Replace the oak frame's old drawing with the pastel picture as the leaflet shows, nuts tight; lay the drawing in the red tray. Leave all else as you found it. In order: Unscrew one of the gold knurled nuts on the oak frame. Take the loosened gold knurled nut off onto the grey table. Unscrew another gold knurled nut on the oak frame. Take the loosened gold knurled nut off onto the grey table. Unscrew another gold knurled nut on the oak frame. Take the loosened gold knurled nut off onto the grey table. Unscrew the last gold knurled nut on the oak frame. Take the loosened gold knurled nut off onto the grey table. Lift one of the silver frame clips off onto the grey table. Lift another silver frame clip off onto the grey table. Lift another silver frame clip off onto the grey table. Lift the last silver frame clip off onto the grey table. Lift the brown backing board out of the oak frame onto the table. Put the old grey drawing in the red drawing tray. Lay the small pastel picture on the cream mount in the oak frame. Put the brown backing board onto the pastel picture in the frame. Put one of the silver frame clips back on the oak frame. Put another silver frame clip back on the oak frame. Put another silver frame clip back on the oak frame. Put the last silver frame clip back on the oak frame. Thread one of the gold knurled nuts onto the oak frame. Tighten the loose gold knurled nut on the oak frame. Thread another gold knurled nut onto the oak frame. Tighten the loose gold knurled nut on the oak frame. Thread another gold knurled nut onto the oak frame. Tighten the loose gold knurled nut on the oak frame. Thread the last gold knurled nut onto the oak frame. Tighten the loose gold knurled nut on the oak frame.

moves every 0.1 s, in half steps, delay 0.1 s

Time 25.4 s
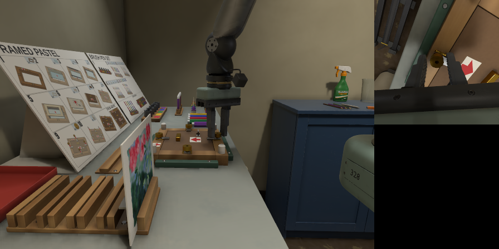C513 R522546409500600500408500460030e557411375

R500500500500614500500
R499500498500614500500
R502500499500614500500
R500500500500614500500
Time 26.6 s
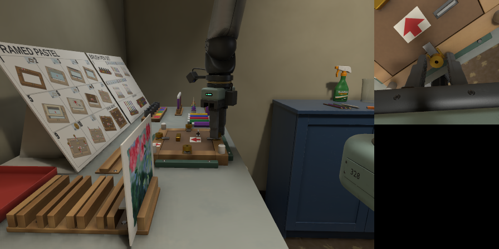C513 R522546409500600500562500579030e537414358

R500500500502532499500
hold
hold
hold
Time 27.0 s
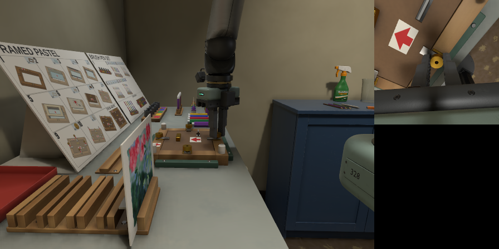C513 R522546409500600500581500558019e535415355

hold
R500500500500452500500
R500500500500404500500
R500500500498388501500
R500500500500388500500e537488532
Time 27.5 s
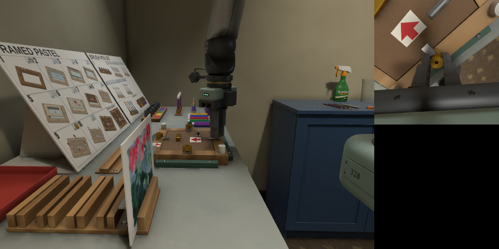C513 R522546409500600500555500583019e538414358

R500500500500388500500
R500500500500388500500
R500500500500388500500
R500500500499390498500
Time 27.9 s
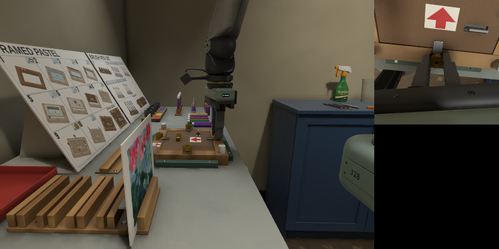C513 R522546409500600500471500596018e545412364

R500500500499390498500
R500500500498388501500
R500500500498388501500
R500500500500388500500e532500531
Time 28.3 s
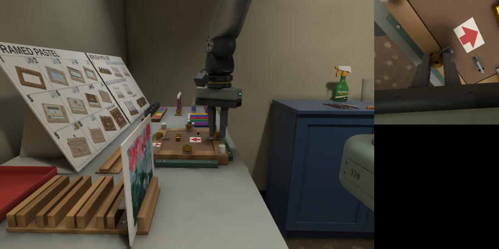C513 R522546409500600500409500541018e551411370

R500500500500390500500
R500500500500390500500
R500500500500388500500
R500500500500388500500
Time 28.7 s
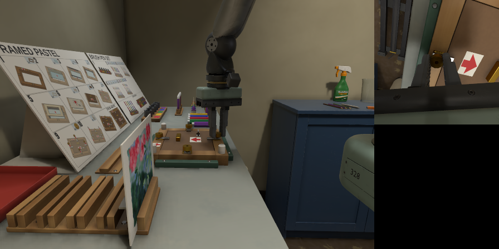C513 R522546409500600500410500457018e558411376

R500500500500388500500
R500500500499390498500
R500500500500388500500
R500500500500388500500e534510530
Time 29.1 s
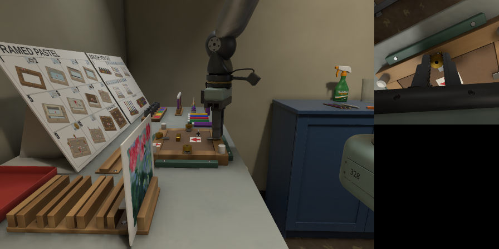C513 R522546409500600500474500403018e564412381

R500500500500390500500
R500500500500390500500
R500500500500388500500
R500500500498388501500
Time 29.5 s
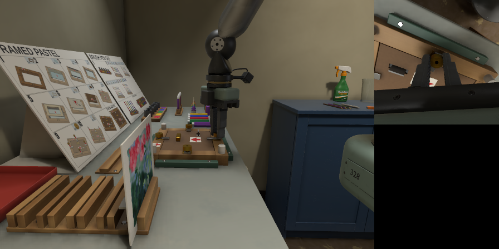C513 R522546409500600500557500418018e571414387

R500500500500388500500
R500500500500390500500e536522533
R500500500498390501500
R500500500498388501500
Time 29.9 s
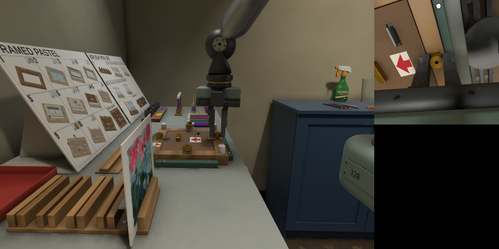C513 R522546409500600500600500490018e578418394

R500500500500388500500
R500500500500392500500
R500500500500414500500
R500500500500442500500
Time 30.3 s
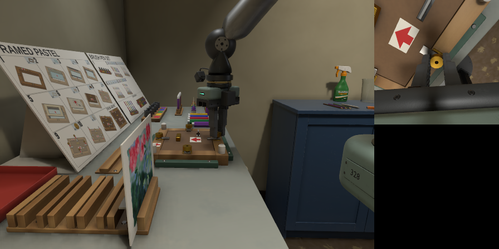C513 R522546409500600500573500568018e585423401

R500498500500470500500
R500496500
R500494500e508502503
R500494500e508502503
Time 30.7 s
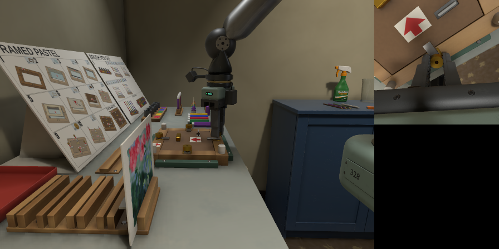C513 R522545409500600500551500586018e588425402

R500496500e503500501
Re499498498
hold
hold
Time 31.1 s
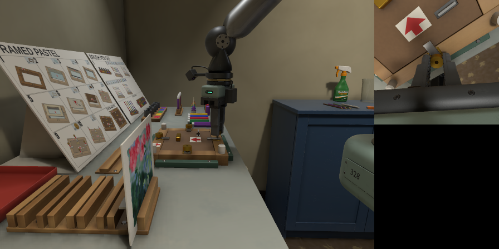C513 R522544409500600500552500586018e589425403

R499488498500516500500
R498478492500536500500
R496478471500560500500
R492484450500584500500
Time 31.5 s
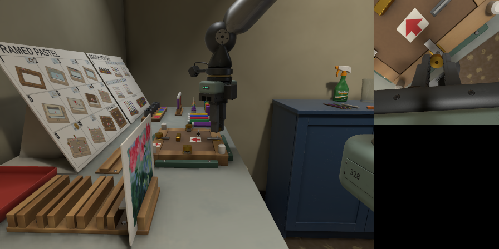C513 R521541408500600500567500574018e588422400

R486490430500598500500
R484496418500608500500
R484500414499610498500
R483500412500610500500
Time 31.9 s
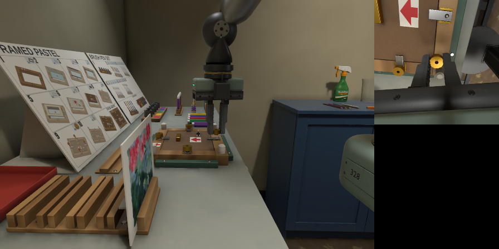C513 R518540391500600500600500505018e577412387

R484498414500612500500
R484498414500612500500e457478435
R484500414500610500500
R484502414498612501500
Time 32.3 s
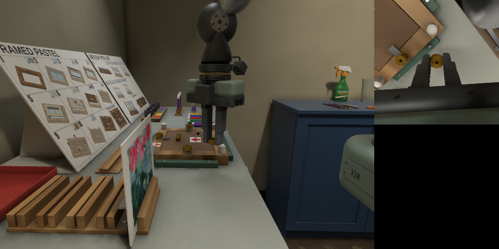C513 R515540372500600501569500428018e566406371

R485502415498612501500
R487510423499610498500
R488530443500610500500
R493552465500606500500
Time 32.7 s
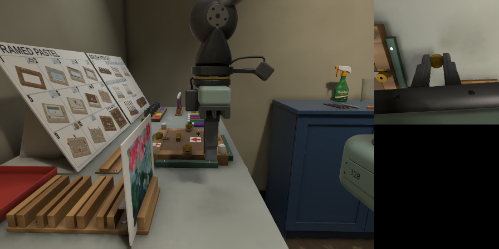C513 R512541354500600500491500400018e557403356

R499554485500588500500
R499546498500564500500
R500530500500534500500
R500518500500514500514
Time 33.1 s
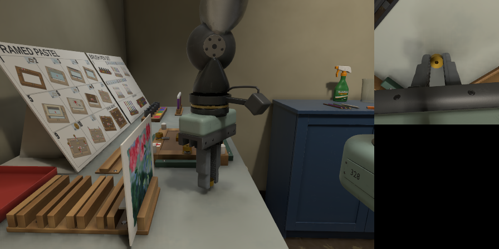C513 R511552352501600500437500422018e543408350

R500508500
hold
hold
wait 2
R500492500500516500500
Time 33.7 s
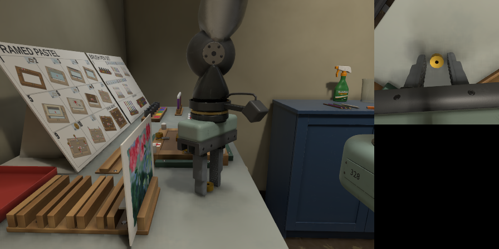C513 R511554352501600500434500425032e541410350

R500480500500538500500
R502466499500568500500
R500454500501594502500
R498452505500608500500e540474468
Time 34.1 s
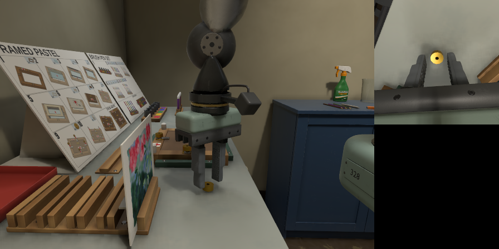C513 R511550352500600500415500447032e545407347

R496460513500612500500e532480474
R492472527500612500500
R489482535500612500500
R486490546500612500500
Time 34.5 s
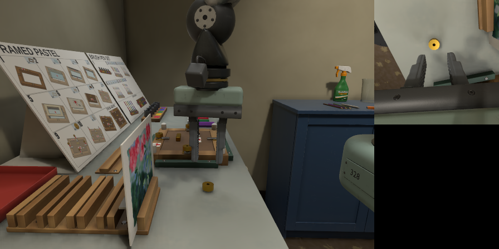C513 R510541355500600500404500529032e551403341

R484498551500612500500
R483500554500612500500
R483500554502612499500
R485500553502612499500e470516498
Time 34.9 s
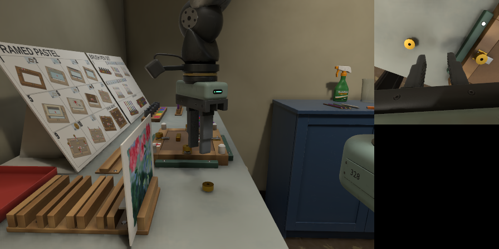C513 R507539366500600500461500592032e547404339

R483502554500610500500
R486502555500608500500
R485502549502602499500e455530470
R487500536502578499500e453532457
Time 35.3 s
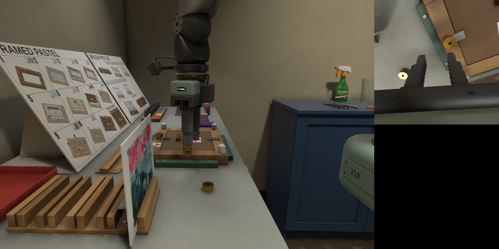C513 R503540378500600499544500590032e540408339

R491498523501550502500e462526461
R498500513501524502500
hold
hold
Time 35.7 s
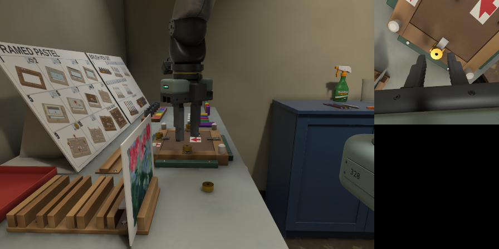C513 R501540383500600500578500563032e532414331

hold
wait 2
R500516500e484514495
R499532498e470526491
R499534498
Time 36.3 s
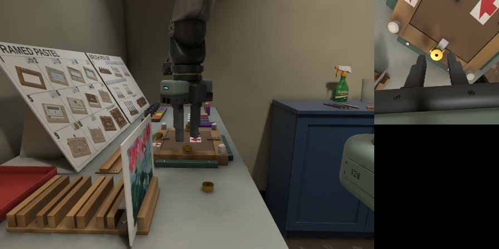C513 R501541384500600500578500563032e531415331

R502526499
hold
R500504500
hold
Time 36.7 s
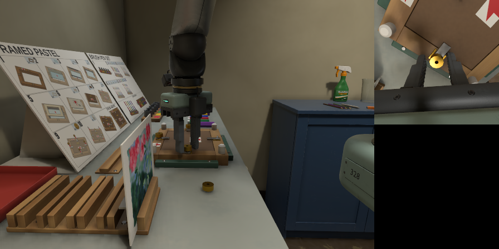C513 R501547383500600500577500563032e527418331

R500500500500500500468
hold
hold
hold
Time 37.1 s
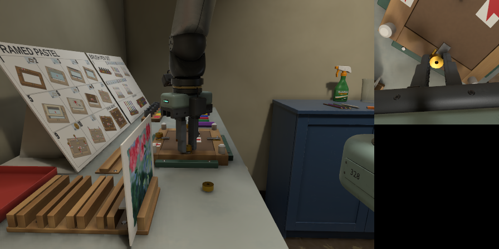C513 R501547383500600500577500563020e527418331

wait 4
R499500498
hold
hold
R499500498500452500500
R499500498500404500500
R499500498500388500500
R499500498500388500500
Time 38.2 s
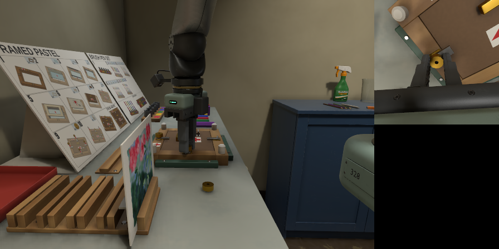C513 R501547383500600500541500591020e529417334

R499500498499388498500
R499500498499388498500
R499500498498388501500
R499500498498388501500
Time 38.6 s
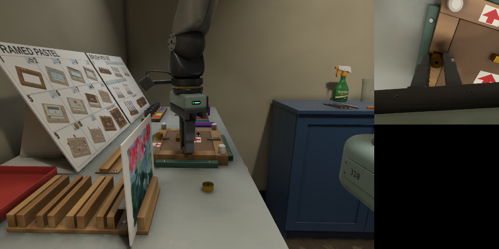C513 R501547383500600501457500590020e533414342

R499500498497388499500
R499500498497388499500
R500500500500388500500
R500500500500388500500
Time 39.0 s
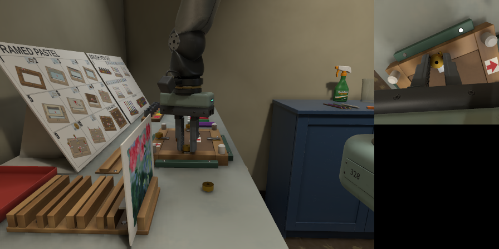C513 R501547383500600500403500525020e538412350

R500500500499390498500
R500500500499390498500e523498540
R500500500500388500500
R500500500498388501500
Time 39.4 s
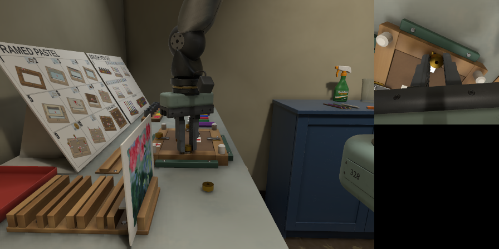C513 R501547383500600501418500443020e542411358

R500500500499388498500
R500500500500388500500
R499500498500388500500
R500500500500390500500
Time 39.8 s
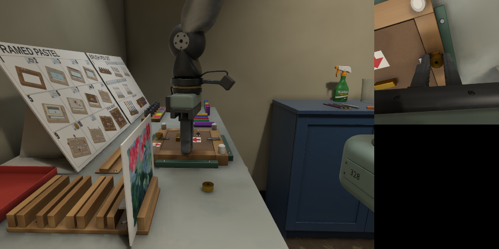C513 R501547383500600500491500400020e546411365

R500500500500390500500
R500500500499388498500
R499500498499388498500
R499500498498388501500
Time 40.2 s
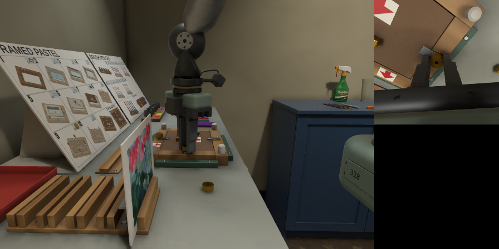C513 R501547383500600501570500428020e551413372

R499500498498388501500
R499500498500390500500
R500500500500390500500
R500500500497388499500
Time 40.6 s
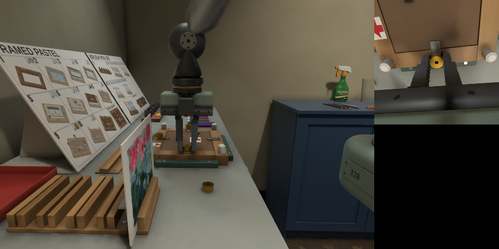C513 R501547383500600501600500506020e555415380

R499500498497388499500e525522548
R499500498500392500500
R499500498500416500500
R500500500498444501510
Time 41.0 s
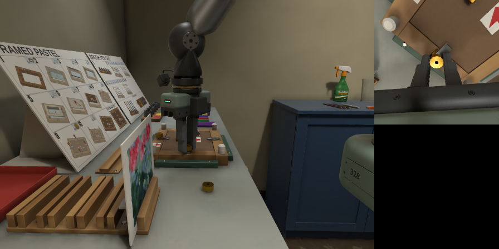C513 R501546383500600500563499578020e560419389

R500500500498470501500
R500500500500490500500
hold
R500500500500510500500
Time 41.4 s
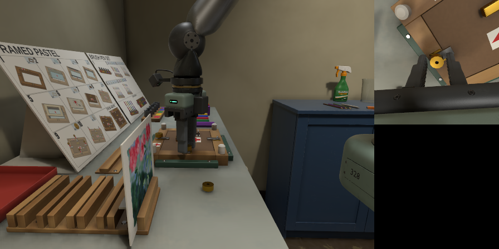C513 R501546383500600500546500589030e562421392

R502500499500550500500
R500500500500594500500
R500500500500612500500
R500500500500614500500e481482465
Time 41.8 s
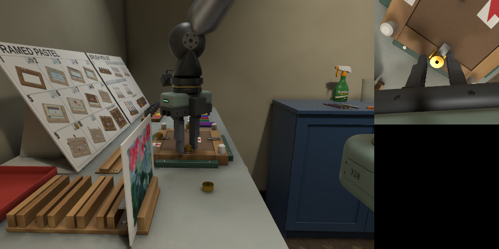C513 R501546383500600500583500556030e559419388

R500500500500614500500
R500500500500616500500
R500500500500616500500
R500500500500614500500
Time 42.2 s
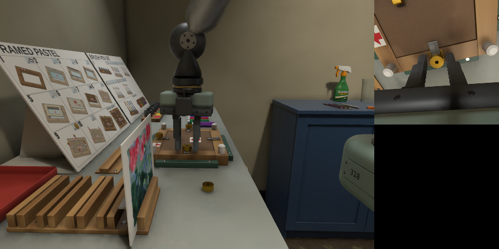C513 R501546383500600500596500471030e555415380

R500500500499614498500
R500500500499614498500
R500498500502614499500
R500498500502614499500
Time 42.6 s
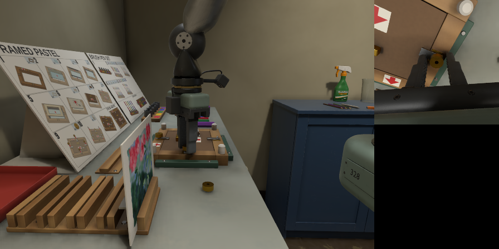C513 R501546383500600500538500408030e550412371

R500500500500614500500
R500500500500614500500
R502500499500614500500
R500500500500614500500
